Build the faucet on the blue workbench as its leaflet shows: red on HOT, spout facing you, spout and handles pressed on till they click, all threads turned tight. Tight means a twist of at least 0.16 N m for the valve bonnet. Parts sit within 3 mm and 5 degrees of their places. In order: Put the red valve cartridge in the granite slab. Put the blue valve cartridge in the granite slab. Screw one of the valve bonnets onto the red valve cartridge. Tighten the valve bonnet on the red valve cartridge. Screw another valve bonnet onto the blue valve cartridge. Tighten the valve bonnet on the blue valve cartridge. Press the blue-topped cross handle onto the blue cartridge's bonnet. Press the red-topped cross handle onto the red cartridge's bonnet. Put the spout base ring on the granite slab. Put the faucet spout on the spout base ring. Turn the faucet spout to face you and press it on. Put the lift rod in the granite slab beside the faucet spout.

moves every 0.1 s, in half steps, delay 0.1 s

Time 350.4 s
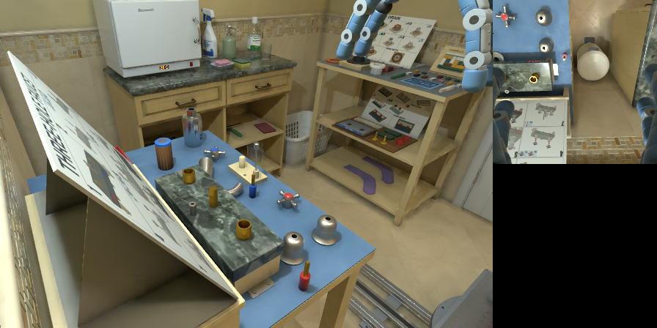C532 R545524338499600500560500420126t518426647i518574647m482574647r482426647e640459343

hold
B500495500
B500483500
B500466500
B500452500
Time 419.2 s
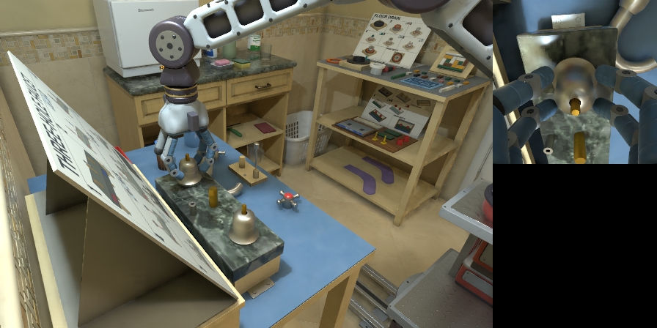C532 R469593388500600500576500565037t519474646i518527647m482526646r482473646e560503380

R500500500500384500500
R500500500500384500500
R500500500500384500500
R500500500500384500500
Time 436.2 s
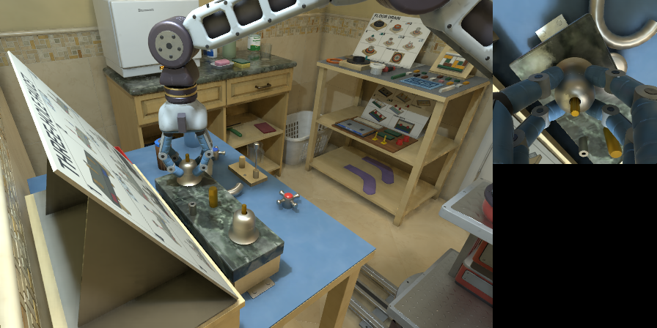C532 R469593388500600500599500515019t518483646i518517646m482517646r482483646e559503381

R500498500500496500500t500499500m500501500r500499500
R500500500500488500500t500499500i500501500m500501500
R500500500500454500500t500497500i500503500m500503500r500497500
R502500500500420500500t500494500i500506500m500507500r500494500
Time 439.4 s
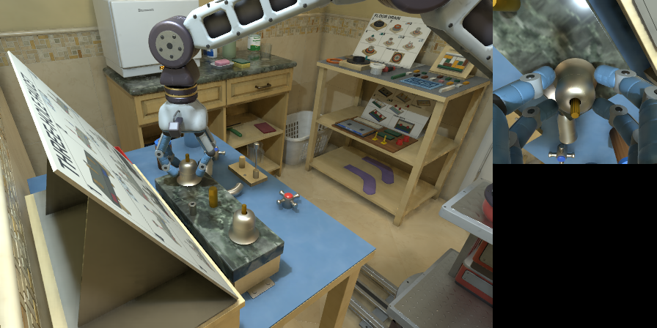C532 R469593388500600500400500497034t518475647i518526647m482525647r482475646e559503380

Rt500506500i500494500m500494500r500506500
R500500500500504500500t500505500i500494500m500498500r500506500
R500500500500506500500t500503499i500496499m500495499r500504499
Rt500505497i500492496m500490496r500509496
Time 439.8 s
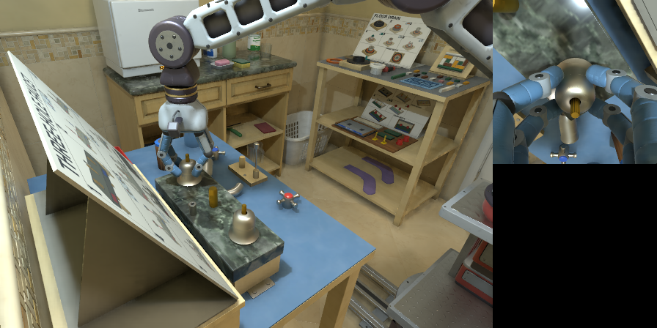C532 R469593388500600500400500500019t518483647i518518647m482519647r482481647e559503380

R500500500500510500500t500506497i500491496m500488496r500509496
R500500500500540500500i500492497m500490496
R500498500500574500500
R500498500500592500500
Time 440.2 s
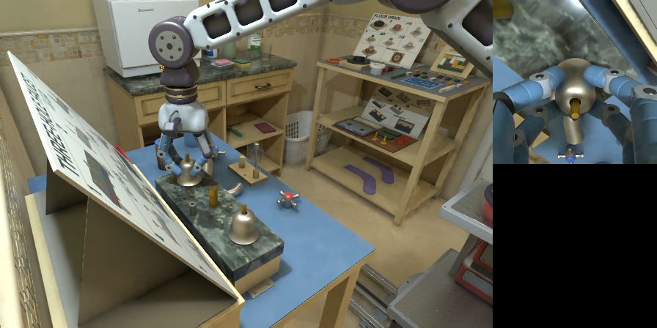C532 R469593388500600500401500513017t519484646i518516646m482518647r482483646e559503380

R500498500500596500500
R500498500500596500500t500506498i500492497m500489496r500509497
R500498500500596500500m500490496r500508497
R500498500502596500500t500505498i500493497
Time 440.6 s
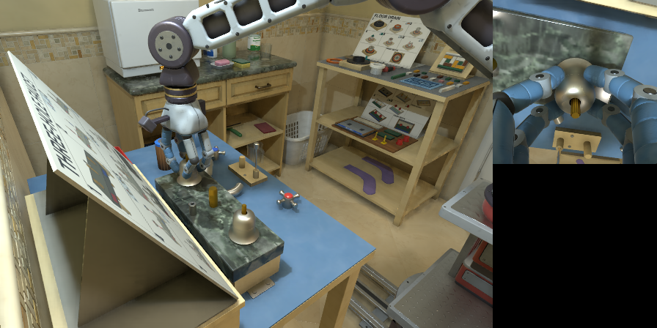C532 R469593388500600500430500571017t519484646i518516646m482517646r482483646e559503380

R500498500502594500500t500506498i500492497m500489496r500509497
R500498498500584502500i500493498m500490497r500508498
R502498500500570502500i500492497m500488496r500509497
R500498500500564500500t499507497i500490496m500487495r500510496
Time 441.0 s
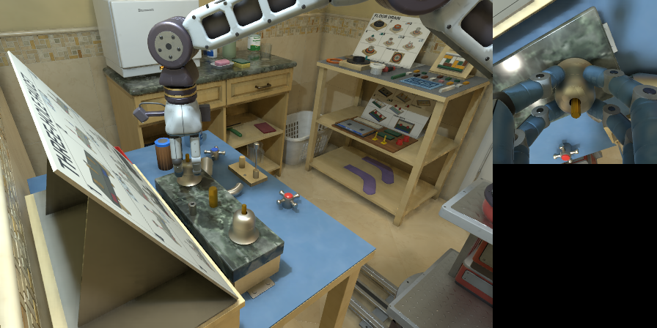C532 R469593388500600500487500599015t519484646i518516646m482518646r482484646e559503380

R500498500500558500500i500489496m500486495r500511496
R502498500500538500500
R504498498500516500500i500493497
Rm500484494
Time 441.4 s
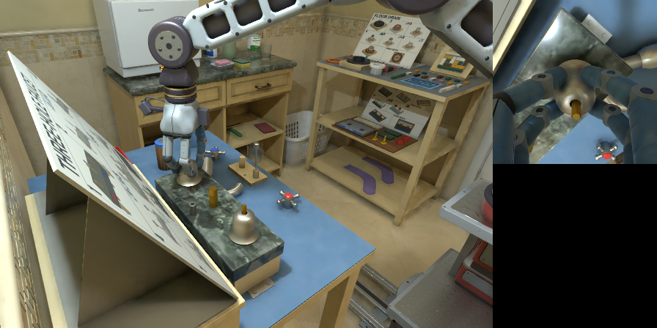C532 R469593388499600500524500597011t518486645i518513645m482518647r482483646e559503381

Ri500491496m500486494
R502498498500504500500t500507497i500489495m500483493r500514494
R502498498500520498500t500510497i500485494m500480492r500517493
R502498498500532498500t500510496i500485493r500518492
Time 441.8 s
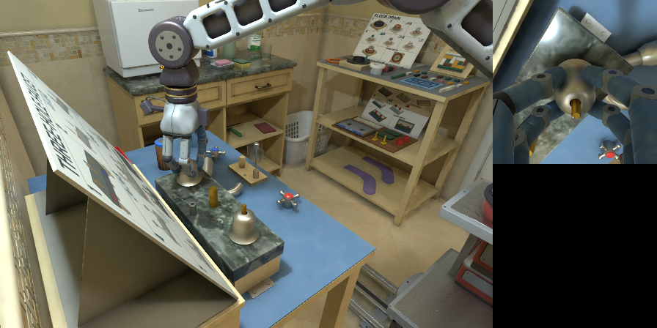C532 R469593388499600500526500597013t519486645i518514645m482518646r482484646e559503381

R502498498500526500500
Rm500479492
hold
R502498498
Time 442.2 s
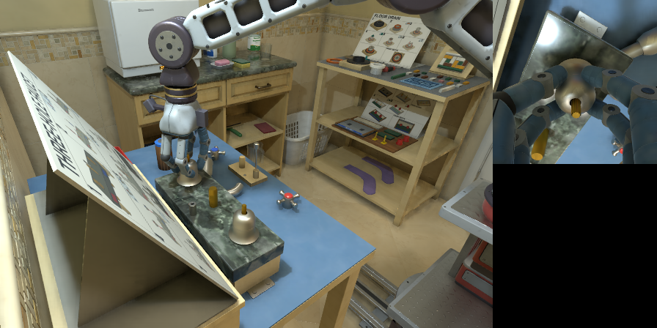C532 R469593388500600500539500592012t519486645i518514645m482517646r482485646e559503380

Rm500481492r500517493
Rt499504498i500491496m500487495r500510496
Rt499494500i500504499m500500498r500498499
Rt499488501i500512501m500508500r500490501
Rt499488501i500513501m500510500r500488501
Ri500511502m500509501r500489501
Ri500505501m500504501r500496501
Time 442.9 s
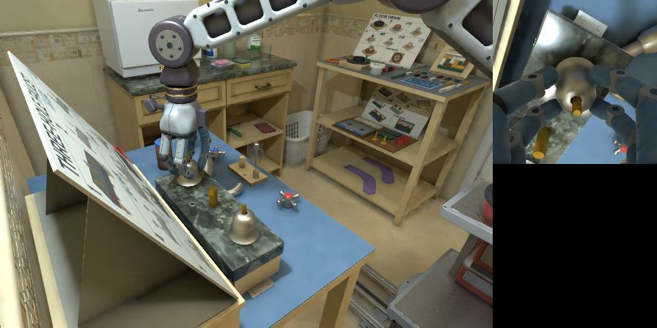C532 R469593388500600500540500592032t519475646i518523646m482524646r482477646e560503380

Ri500501500r500499500
R500496500r500501500
R500470500i500499500m500499500
R500440504t500501500
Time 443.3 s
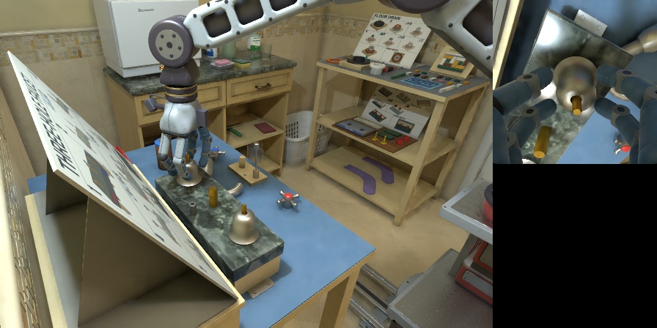C532 R469592388500600500541500591039t518472646i518527646m482528647r482473647e560503380

R503422518500492500500
R507426538500480500500
R514452568500468500500
R517482594500458500500
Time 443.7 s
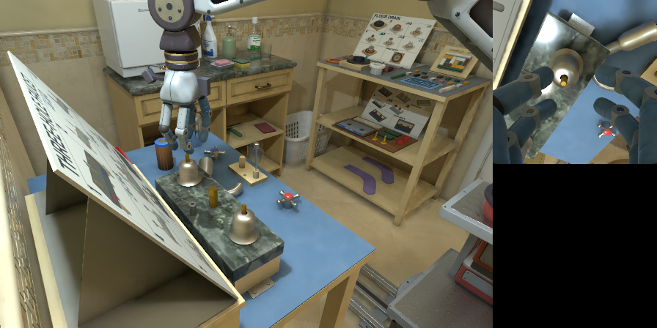C532 R470577393499600500532500595038t518473646i518527647m482527647r482473647e562499382

R521500607500454498500
R521502609500452498500
R521502607500454500500
R519510605500454500500
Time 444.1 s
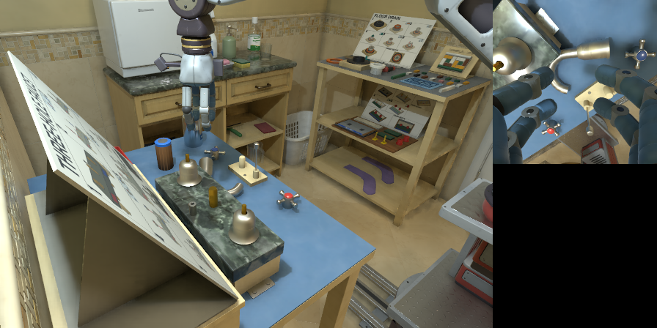C532 R474577415500600500500500600038t518473646i518527647m482527647r482473647e565498392

R519526593500454500500
R516548582500452500500
R514570570500452500500
R512586562500454500500
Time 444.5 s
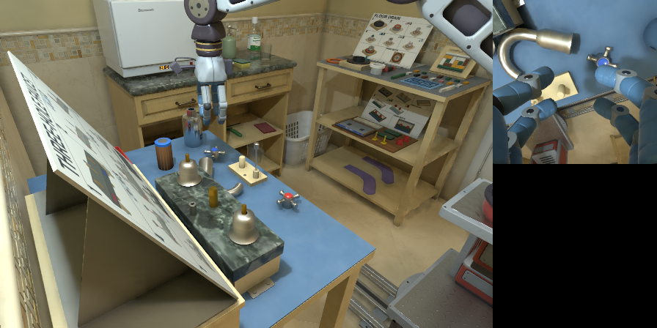C532 R478584434500600499467501594038t518473646i518527647m482527647r482473647e565501402

R512590556500456500500
R509584550502458500500
R507570540502466500500
R505552528500474500500
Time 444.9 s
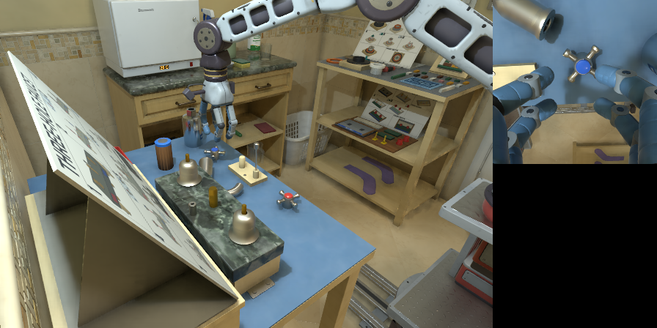C532 R480601445500600500439500580038t518473646i518527647m482527647r482473647e563509409

R505526518500486502500
hold
hold
hold
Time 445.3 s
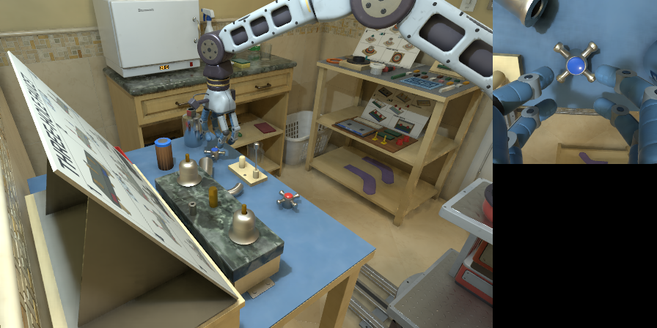C532 R480606448500600500433500574038t518473646i518527647m482527647r482473647e562512412

R500520500
R500538502
R500544504
R500534504
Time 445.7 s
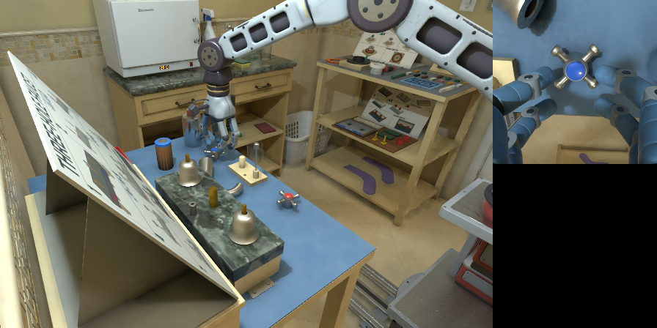C532 R480611448500600500433500574038t518473646i518527647m482527647r482473647e561514412

R500522502
hold
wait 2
Rt500501500i500498500m500498500r500502500
Rt500505500i500495500m500494500r500506500
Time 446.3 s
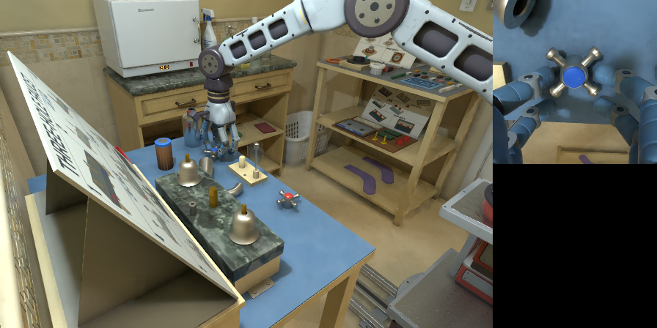C532 R480615449500600500433500574038t518473646i518527647m482527647r482473647e560516413

Rt500508500i500491500m500491500r500509500
Rt500510500i500489500m500489500r500511500
Rt500510501i500490500m500494500r500506500
Rt500499500i500500499m500494500r500506500
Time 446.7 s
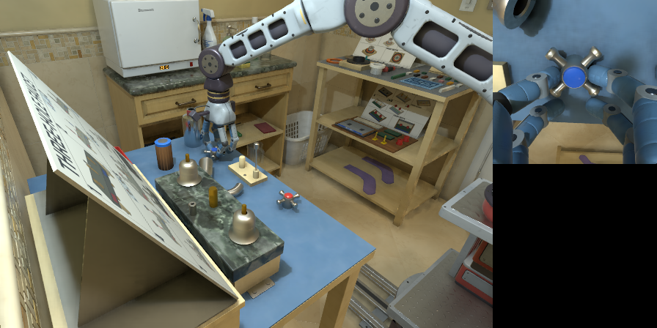C532 R480615449500600500433500574022t518481647i518519647m482517647r482483647e560516413

Rt500504498i500493497m500495498r500505498
Rt500510495i500484493m500487494r500513494
Rt500517493i500476490m500481490r500519490
Rt500518493i500475490m500483492r500517492
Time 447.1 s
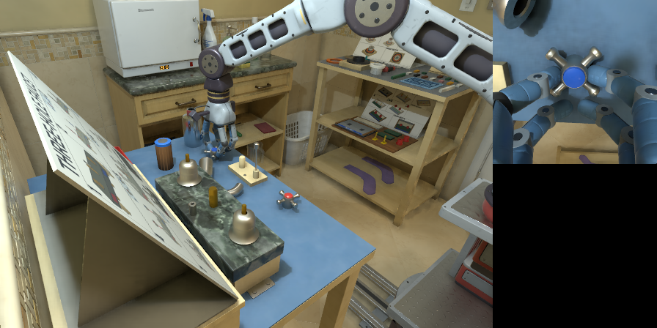C532 R480615449500600500433500574021t518482647i518518646m482507643r482493643e560516413

R498496498r500512494
R498474494
R496450484500496500500i500475489
R491438460500484500500
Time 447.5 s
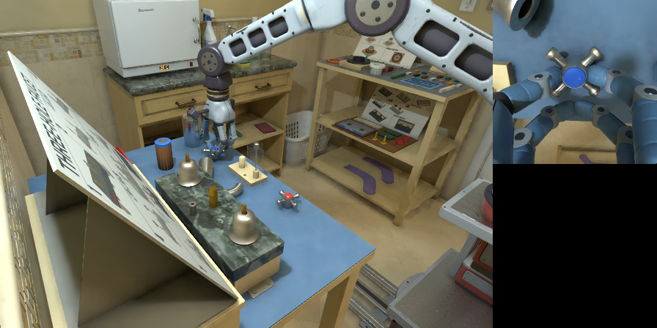C532 R480612448500600500433500574020t518482646i518518647m482505643r482494642e560515412

R486440434500470498500
R484440418500464500500
R483440412500464500500
R483442412500464500500
